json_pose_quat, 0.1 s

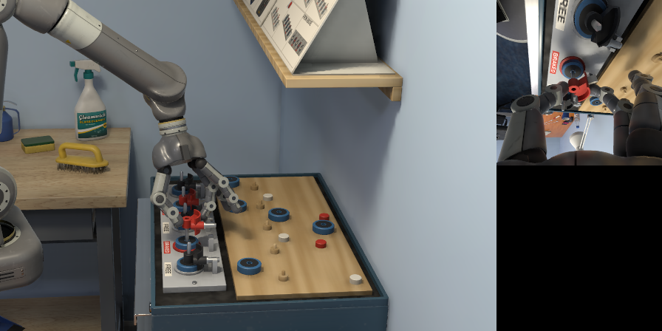R 469 -125 89, 7 -32 -95, 99 -8 10, 34, tips 0 -31 175, 30 95 176, 0 27 178, -30 94 176. Base. Camera -168 -1582 799, 44 83 -35, 89 -46 2
{"arm": {"position": [0.469, -0.125, 0.089], "rotation": [0.143, 0.731, 0.663, -0.080], "gripper": 0.034, "thumb": [0.000, -0.031, 0.175], "index": [0.030, 0.095, 0.176], "middle": [0.000, 0.027, 0.178], "ring": [-0.030, 0.094, 0.176]}, "base": [0.000, 0.000, 0.000]}

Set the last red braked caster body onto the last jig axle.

{"arm": {"position": [0.469, -0.125, 0.071], "rotation": [0.144, 0.731, 0.663, -0.080], "gripper": 0.019, "thumb": [0.000, -0.021, 0.172], "middle": [0.000, 0.012, 0.173]}}
